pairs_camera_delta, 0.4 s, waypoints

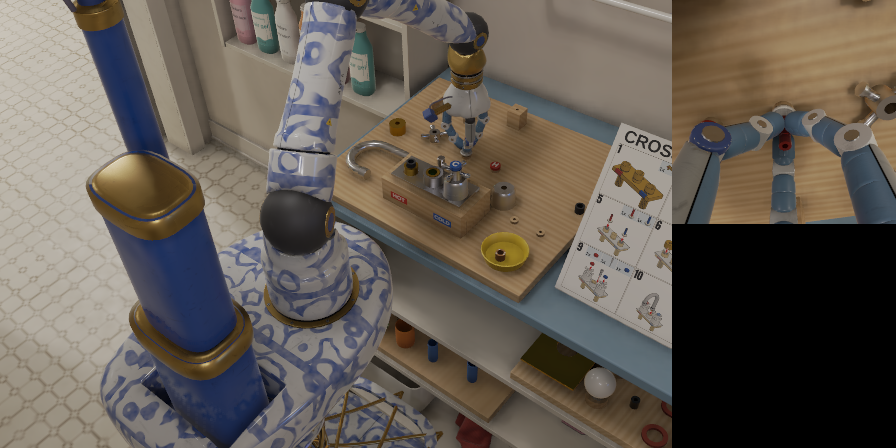R 261 -162 1557, 11 70 70, -7 -70 71, 4, tips 0 -9 146, 8 5 146, -11 6 146. Base. Camera 1799, -10 -71 -70

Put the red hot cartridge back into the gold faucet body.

position x=-26 y=-11 z=-39 rotation rx=-0.2 ry=+0.2 rz=+0.5 grip=-4 thumb thumb_x=+0 thumb_y=+8 thumb_z=-4 index index_x=-10 index_y=-5 index_z=-6 middle middle_x=+10 middle_y=-6 middle_z=-6 | base forward=+0 left=+0 turn_left=+0.0
